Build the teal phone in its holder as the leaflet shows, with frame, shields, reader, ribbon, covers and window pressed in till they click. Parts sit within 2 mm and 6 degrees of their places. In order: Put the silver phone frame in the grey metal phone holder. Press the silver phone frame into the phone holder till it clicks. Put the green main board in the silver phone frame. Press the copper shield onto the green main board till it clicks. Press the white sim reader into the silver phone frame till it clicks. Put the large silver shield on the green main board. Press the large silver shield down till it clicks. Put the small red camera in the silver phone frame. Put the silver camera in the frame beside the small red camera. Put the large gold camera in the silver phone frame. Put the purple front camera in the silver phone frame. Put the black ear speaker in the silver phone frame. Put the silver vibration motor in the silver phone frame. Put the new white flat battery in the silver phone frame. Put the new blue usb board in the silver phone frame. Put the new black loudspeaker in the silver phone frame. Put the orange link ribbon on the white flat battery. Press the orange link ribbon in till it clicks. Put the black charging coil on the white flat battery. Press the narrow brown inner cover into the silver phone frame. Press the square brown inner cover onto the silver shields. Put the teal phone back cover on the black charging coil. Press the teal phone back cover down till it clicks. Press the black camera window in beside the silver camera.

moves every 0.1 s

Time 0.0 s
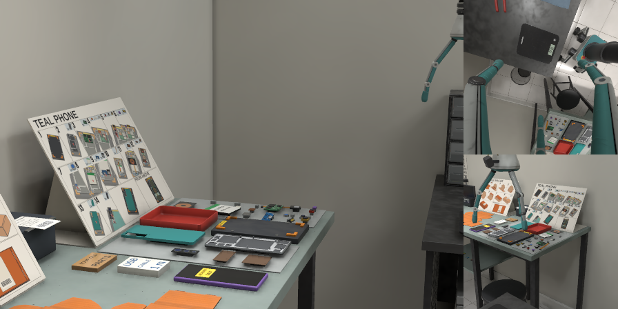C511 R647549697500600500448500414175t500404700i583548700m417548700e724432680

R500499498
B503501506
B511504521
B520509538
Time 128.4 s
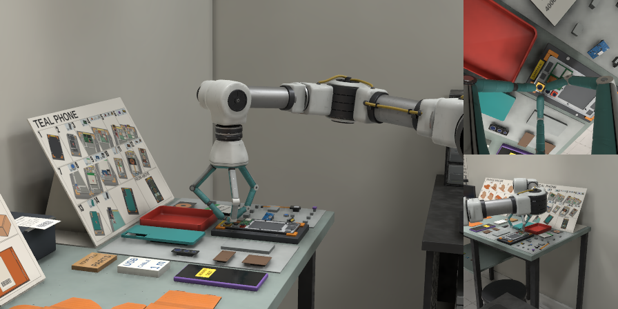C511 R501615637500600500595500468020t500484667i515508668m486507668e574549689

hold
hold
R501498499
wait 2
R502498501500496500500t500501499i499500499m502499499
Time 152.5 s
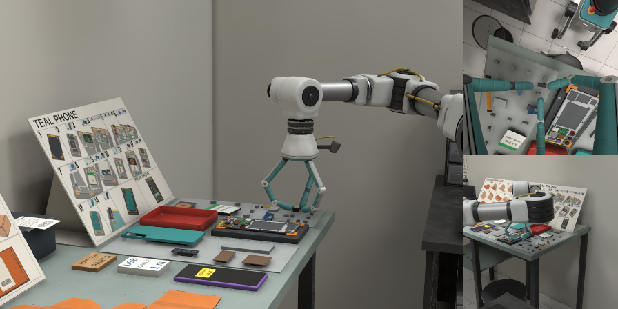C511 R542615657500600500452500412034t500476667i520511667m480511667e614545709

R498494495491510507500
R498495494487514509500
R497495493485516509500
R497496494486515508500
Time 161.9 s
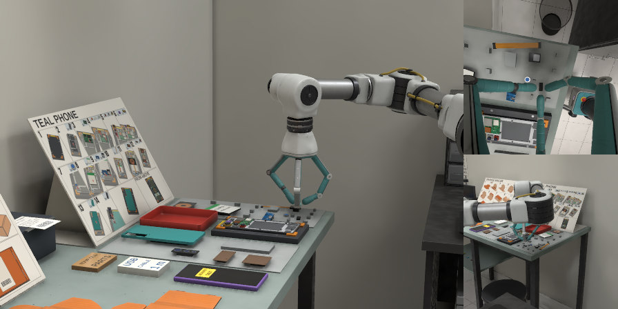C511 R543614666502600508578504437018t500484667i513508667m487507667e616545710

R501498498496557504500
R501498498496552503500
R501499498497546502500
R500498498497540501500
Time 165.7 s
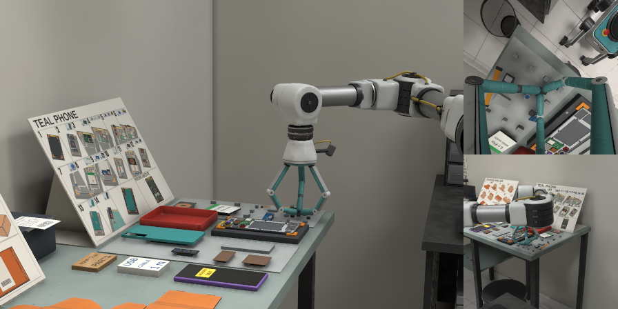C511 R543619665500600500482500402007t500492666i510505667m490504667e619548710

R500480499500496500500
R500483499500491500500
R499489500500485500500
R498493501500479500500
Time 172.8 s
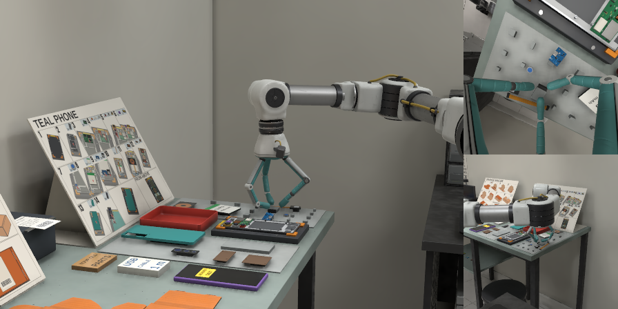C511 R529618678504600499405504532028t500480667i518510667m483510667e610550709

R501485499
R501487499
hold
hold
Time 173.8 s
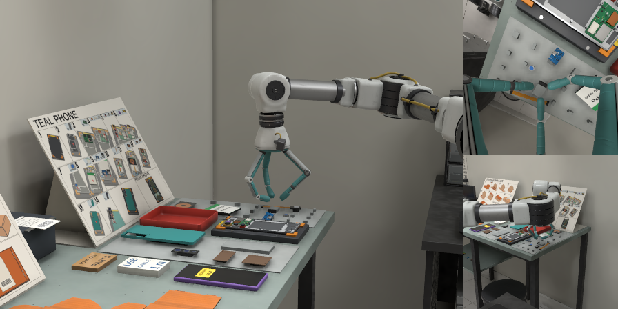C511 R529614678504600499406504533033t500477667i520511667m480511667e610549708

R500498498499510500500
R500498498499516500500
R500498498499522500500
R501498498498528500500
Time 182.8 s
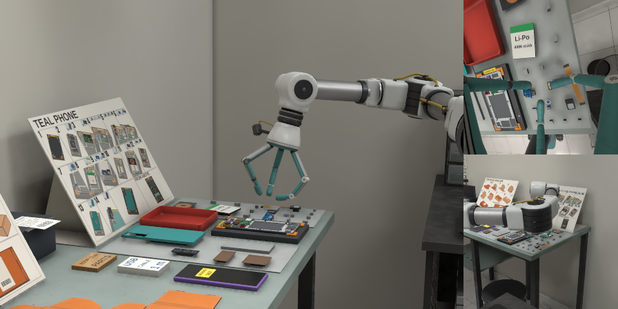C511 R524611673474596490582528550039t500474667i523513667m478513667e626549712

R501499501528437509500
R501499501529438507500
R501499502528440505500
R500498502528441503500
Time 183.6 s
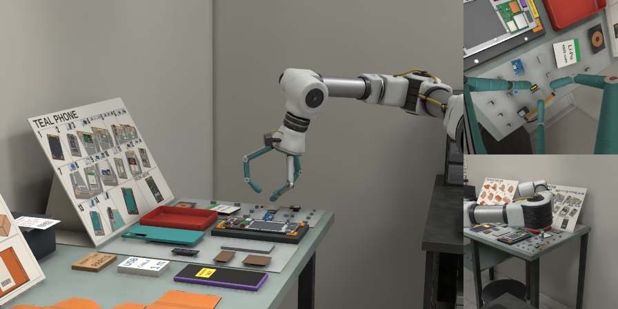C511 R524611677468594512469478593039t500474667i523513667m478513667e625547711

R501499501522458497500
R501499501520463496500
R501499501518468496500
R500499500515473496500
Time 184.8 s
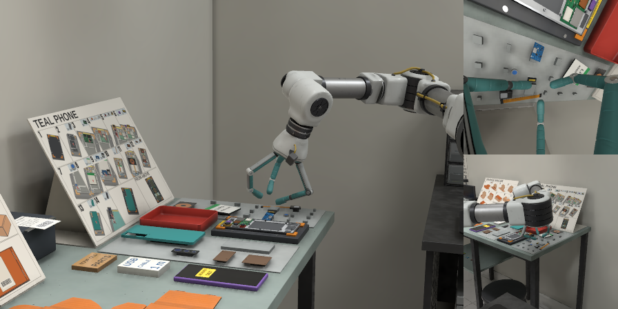C511 R524613678466591522423460549039t500474667i523513667m478513667e623545711

hold
hold
R499499498498490494500
R499501498496482489500
R498505499495479488500
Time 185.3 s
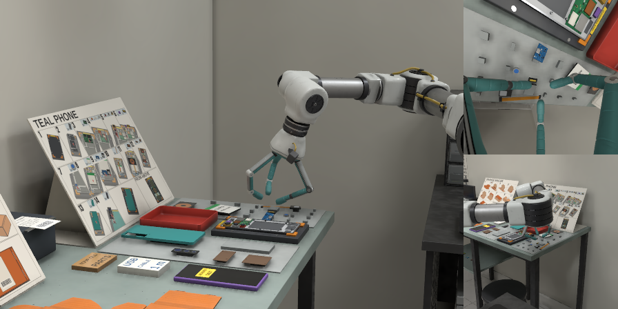C511 R524613678469593517417464543039t500474667i523513667m478513667e623545711

R499509499495482490500
R499511499497488494500
R500513498
R501512498
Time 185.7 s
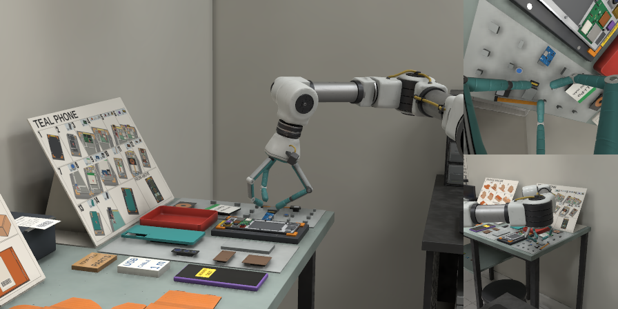C511 R524617677475597508408474530039t500474667i523513667m478513667e621547711

R501510499
R499505500
R497502500
R493500501
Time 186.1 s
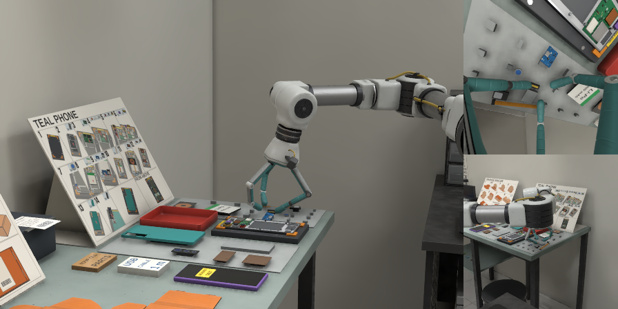C511 R523620677475597508408474530039t500474667i523513667m478513667e621548711

R490499501
R489499502
R489499502
R490498502
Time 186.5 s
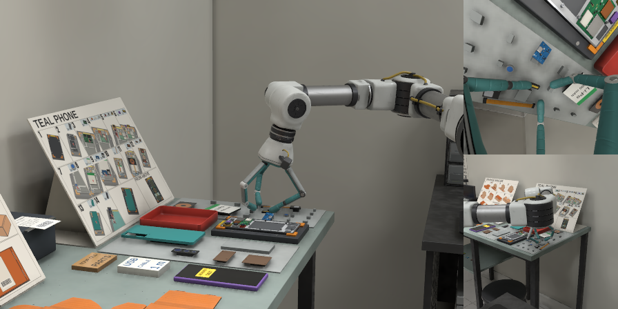C511 R520620679476597508408474530039t500474667i523513667m478513667e618548710

R493498501
R496497500
R500496499
R501493498
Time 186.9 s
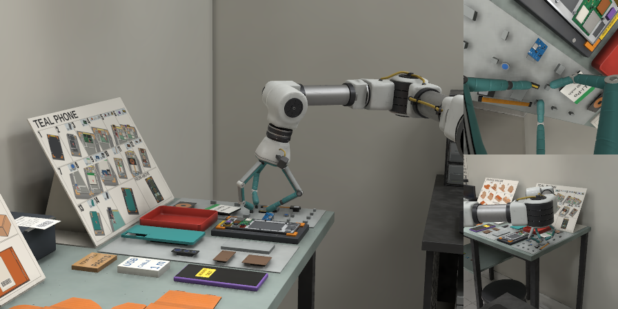C511 R518619679476597508408474530039t500474667i523513667m478513667e617548710

R502491498
hold
R501495499
hold
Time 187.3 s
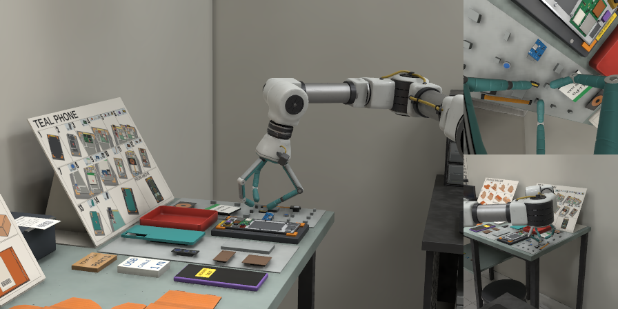C511 R518618679475597508408474530039t500474667i523513667m478513667e617547710

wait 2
R501495499
R501492499
R502489498499500497500
R503489498499500494500t500502500i498499500m502499500
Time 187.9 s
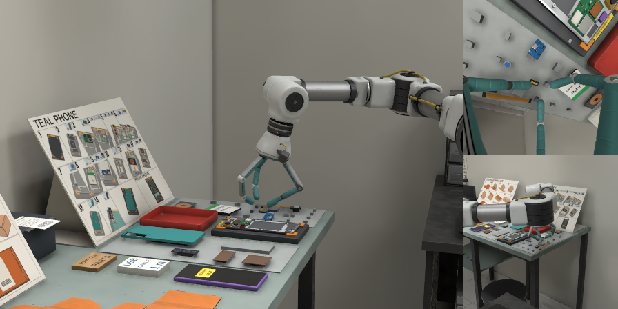C511 R519616679475597508408474530039t500474667i523513667m478513667e617547710

R504491497497500489500t500508500i493496500m507496500e485492495
R506493497496500485500t500501500i499500500m501499500e479493493
R507495497495500483500t500503498i496498498m504498498
R507498496496500484500t500503500i497499500m503499500
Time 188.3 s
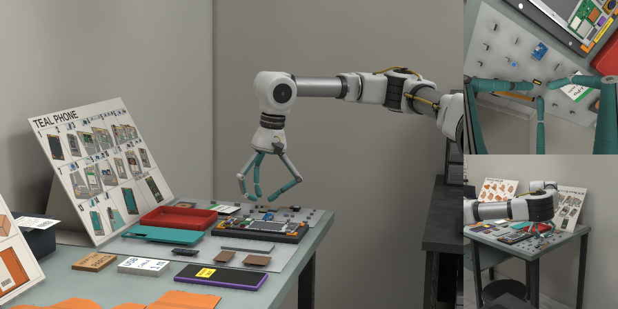C511 R521614678487599504406487531031t500478667i519511667m481511667e611544708

R505500497497500489500t500504501
R504501498t500503501i497498501m503498501
R502501498499500497500t500501500i499499500m501499500
R502501499t500503498i496498498m504497498
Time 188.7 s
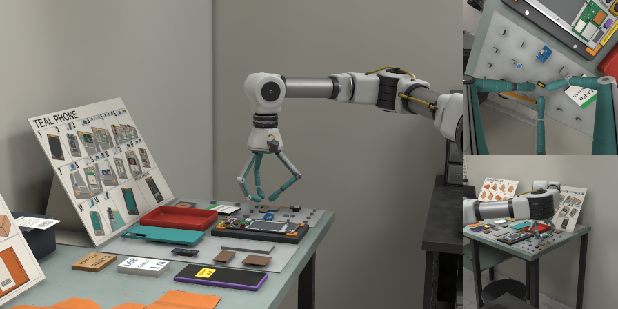C511 R523615677499600500405499531022t500482667i515509667m485509667e607544707

Rt500501500i499500500m501500500
Rt500502499i497498499m503498499
R501499499t500500501i500500501m499500501
Rt500501500i498499500m502499500
Rt500500501i501500501m499501501
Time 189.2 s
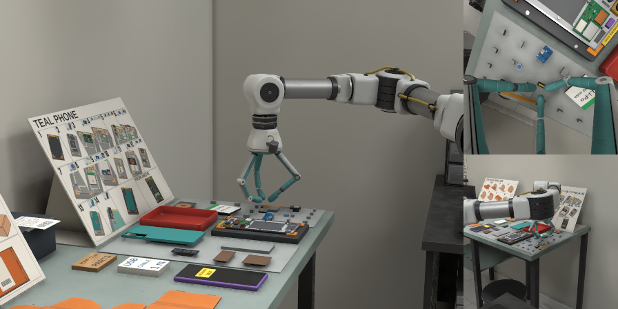C511 R523615677500600500405500531017t500484667i513507667m487507667e607545707

Ri501500501
hold
R500500499501499500500
R500503499501498500500
R501507499
R501511499500498500500
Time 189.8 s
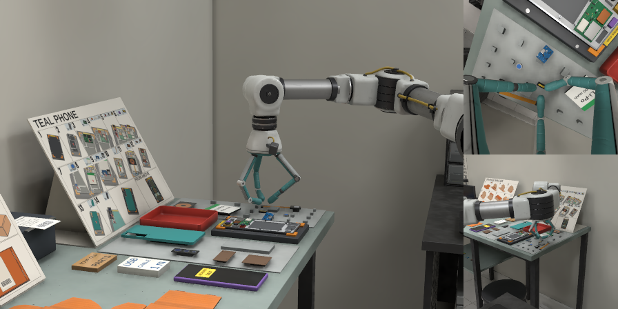C511 R523616677500600500404500530018t500484667i513507667m487508667e607545707

R501513499
R501512499
R501510498
R501506499
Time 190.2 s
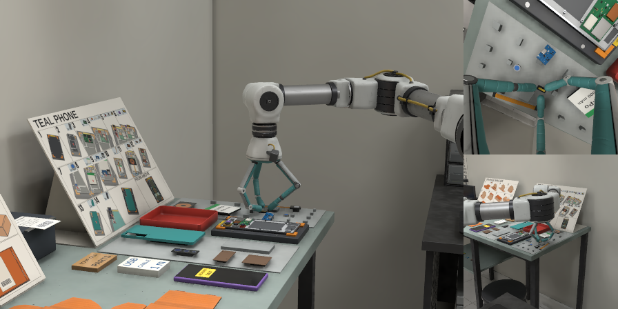C511 R523621677500600500404500528018t500484667i513507667m487508667e607547707

R501503499
R500501499
hold
Rt500505500i496498500m504498500
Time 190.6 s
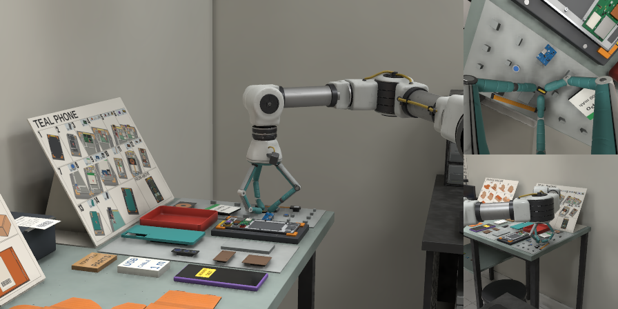C511 R523622677500600500404500528018t500484667i513507667m487508667e607547707

hold
Rt500505500i496498500m504497500
Rt500501499i498499499m501499499
Rt500503498i495498497m504497497
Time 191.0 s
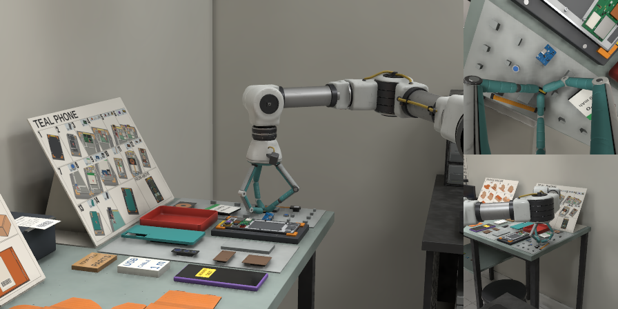C511 R523622677500600500404500528009t500490667i510506668m490505667e607547707

Rt500504497i494497496m506497496
Rm506498497
Rt500502499
hold
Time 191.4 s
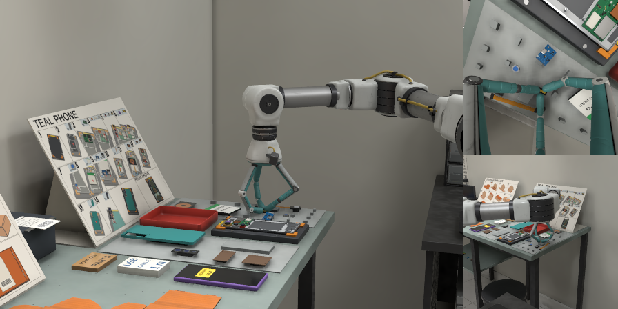C511 R523622677500600500404500528008t500491665i510505667m490504667e607547707

hold
R501495499
R501490499
R501484498500501500500
R500480497500503500500
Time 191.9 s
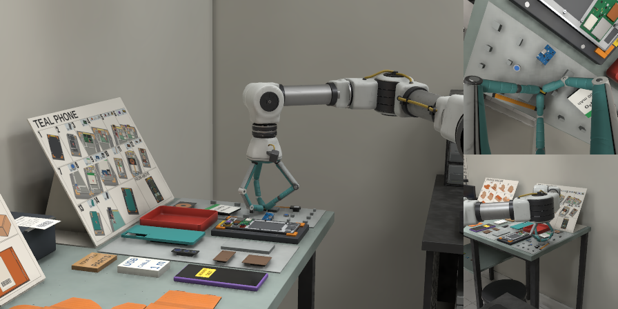C511 R523620677500600500404500529008t500491665i510505667m490504667e607546707

R496480492500510500500
R492483486500520500500
R488489477499532500500e482494492
R484494470499542500500e478494490
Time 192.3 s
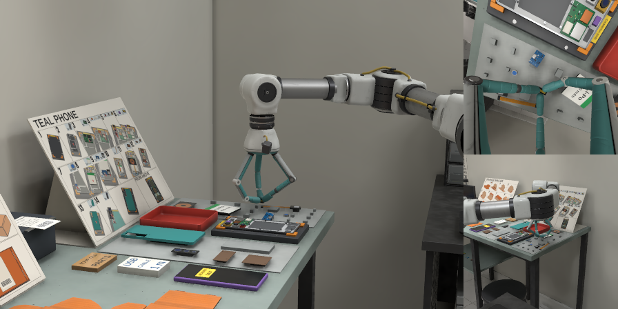C511 R521614674500600499411500546008t500491665i510505667m490504667e604544706

R480497465499552500500e473495487
R477498461498558500500e469495484
R475498458498561500500
R476498458498562500500
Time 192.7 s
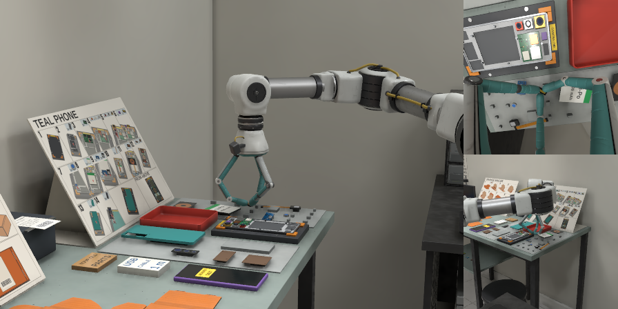C511 R513614663500600498453502588008t500491665i510505667m490504667e594542702

R477499460498559499500
R480499464498554499500
R483500470498544499500
R487501477499534500500
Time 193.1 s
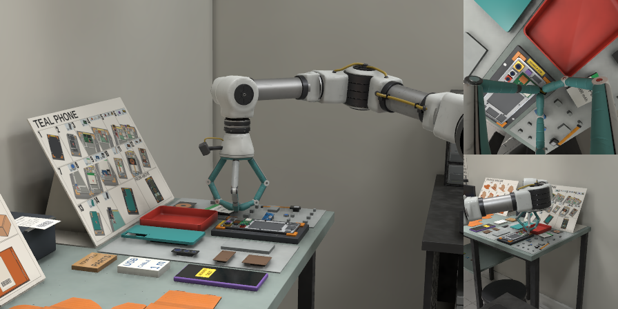C511 R506614652499600496507504600008t500491665i510505667m490504667e584541696

R492502485499521500500
R497502492
R500502496e499500499
R501501498500502501500
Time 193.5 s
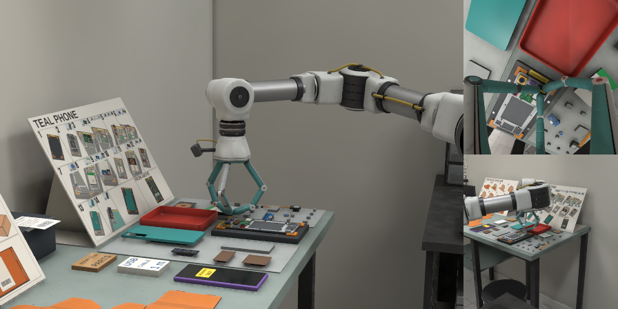C511 R503615648499600495531505595008t500491665i510505667m490504667e582541694

hold
R501500499
R500499499500500500500
R500499499
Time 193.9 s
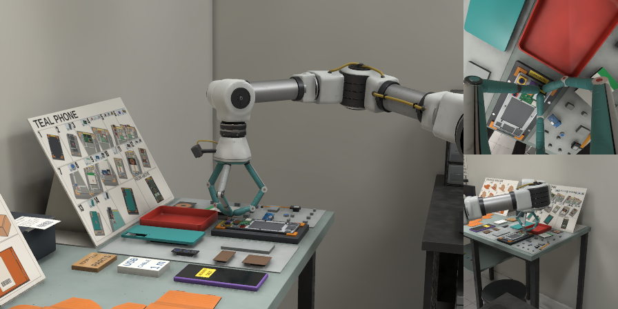C511 R503616648498600495532505595008t500491665i510505667m490504667e582541694

hold
hold
R501499499500500497500
R501500499499500494500i493498497
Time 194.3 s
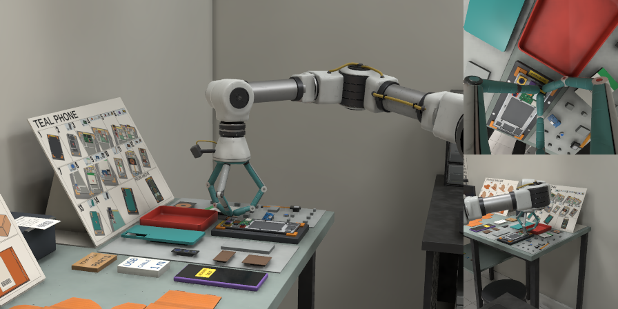C511 R503616648500600495532505595008t500491665i510505667m490504667e582541694

R501502499499499492500
R501503500499499492500
R501504500
R501503499
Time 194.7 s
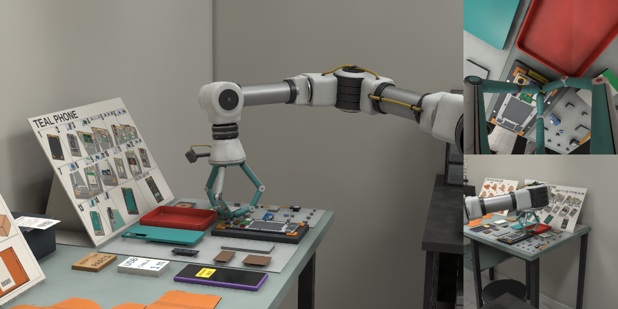C511 R503617648508600494531504595008t500491665i510505667m490504667e578542692

R501503499500500499500
R501502499
hold
R500501498
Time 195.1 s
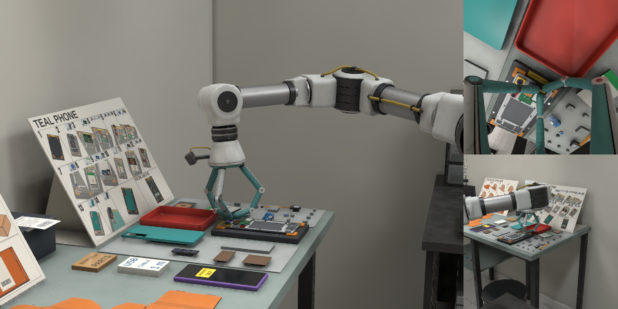C511 R503618648508599494532504595008t500491665i510505667m490504667e578543692

hold
R500500498i495499497m505499498
Rt500501500i498499499m502500499
R500499499499500501500t500499500i501500500m499500500
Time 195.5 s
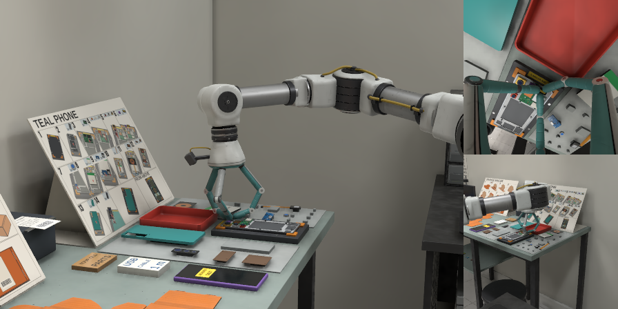C511 R503618648508600494532504595008t500491666i509505667m490505667e578543692

Rt500498500m499501500
R499499500499500502500i502501500m499501500
hold
R498499499
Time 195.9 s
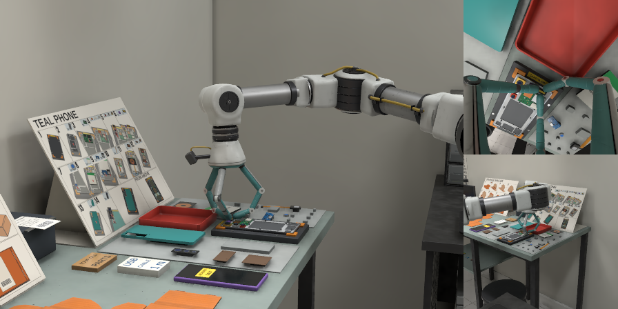C511 R503618648506600493532505595011t500490666i511506667m489505667e579543692

R498499499500500501500
R498499499500500502500
Ri501500501
hold
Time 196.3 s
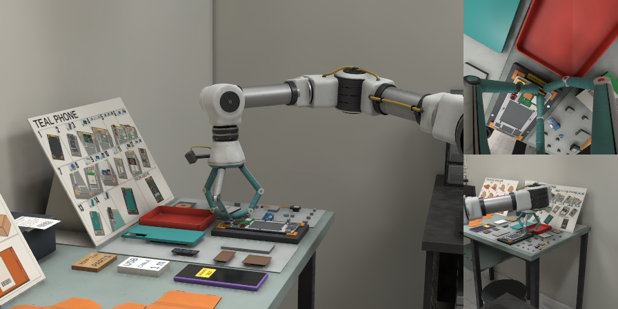C511 R502618648504600493532505595011t500490666i511506667m489505667e579543692

R502498499
R503497499500500501500
R503496499500500502500m499500500
R502494498t500499500
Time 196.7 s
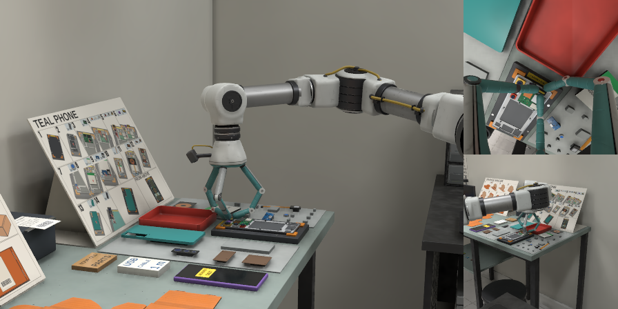C511 R502617648503600493531506595012t500490666i512506668m488505667e580543693

R502493498501500503500t500498501m500501500
R502492498501500504500m500501501
R502492499501500504500t500498502
R502493499501500503500
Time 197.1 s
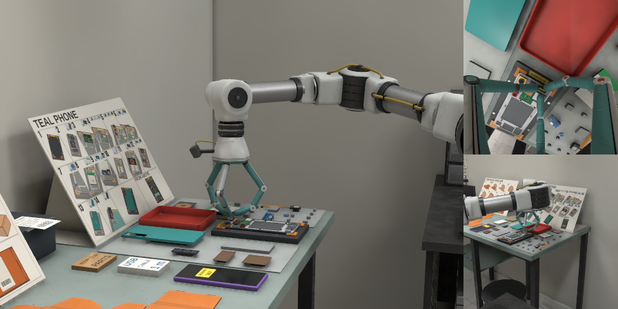C511 R502616648500600494531506595014t500488667i512506668m488506667e582542694

hold
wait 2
R501498499t500499500i501501500m500501500
hold
R502497499500502500500
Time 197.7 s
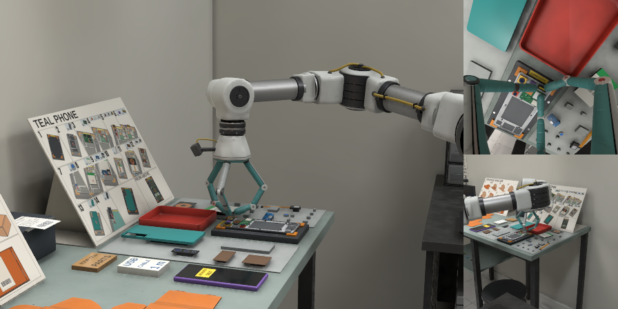C511 R503615648498600494531506595016t500486668i513507668m488507668e582541694

R503497500500506500500
R505497502500512499500
R507498504500519499500
R510498506500527498500
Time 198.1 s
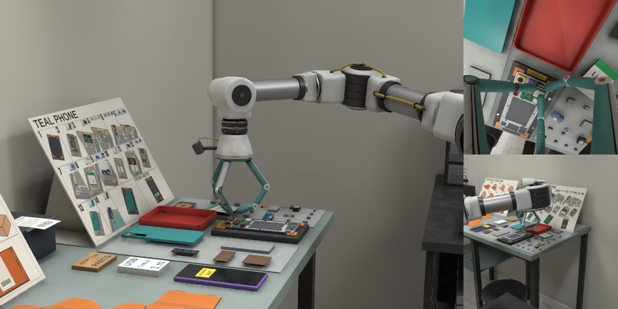C511 R504614649498600494545506589016t500486668i513507668m488507668e583541695

R512498507500535498500e511496507
R514498508501542498500
R516498509501547498500
R518499511501553497500
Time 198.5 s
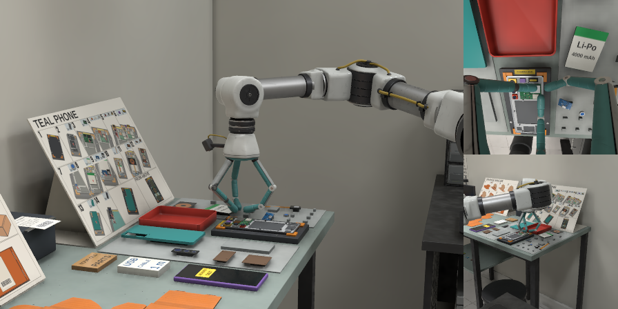C511 R509614652498600496580504559016t500486668i513507668m488507668e587539697

R520499513500557497500
R521498514500561497500e519497511
R522498514500564497500e522496512
R522498514501566497500
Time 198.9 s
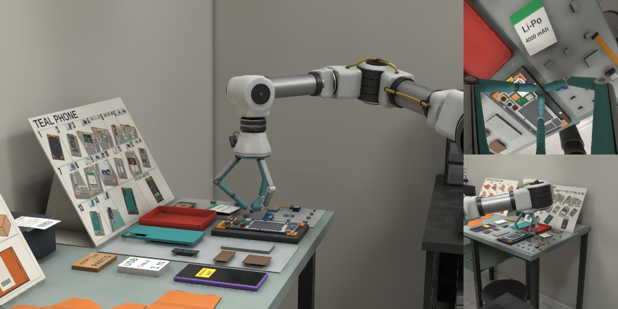C511 R515614656499600496600501495016t500486668i513507668m488507668e594538701

R522498514501568497500
R523498514501568497500
R523498515501568498500e522499510
R522498514501567498500e523498510
